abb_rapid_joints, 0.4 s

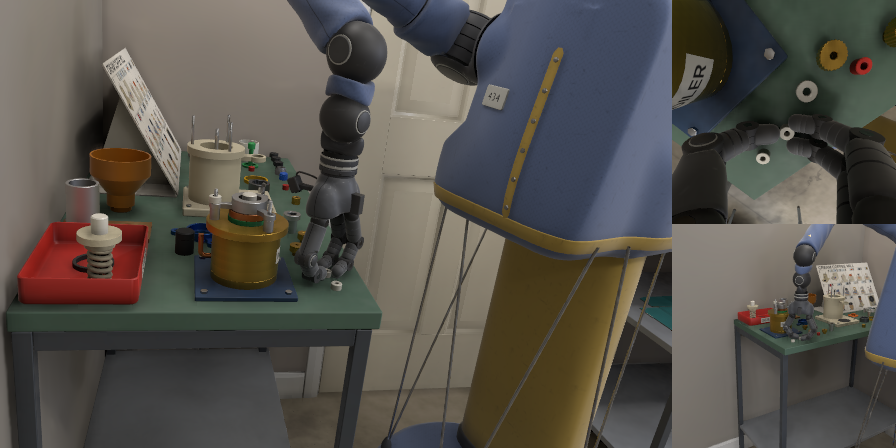R joints 117 13 -125 128 -53 5 -8, 532 10 2, 0 0 -100, -89 -45 0, 8, tips 0 -16 158, 15 14 160, -15 14 160. Torso joints 626. Camera 1015 742 400, -53 -78 -33, -85 52 13
MoveAbsJ [117.3,12.8,-124.6,128.4,-52.7,5.1,-8.1], vmax, fine, tool0;
g_MoveTo 8.0;
Set_thumb [0.0,-16.3,158.4];
Set_index [15.2,14.1,159.8];
Set_middle [-15.2,14.4,159.9];
Set_torso [625.9];

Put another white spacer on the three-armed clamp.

MoveAbsJ [117.9,13.1,-124.1,128.5,-52.9,6.0,-8.0], vmax, fine, tool0;
g_MoveTo 5.2;
Set_thumb [0.0,-15.3,157.4];
Set_index [15.2,12.8,159.5];
Set_middle [-15.2,12.1,159.6];
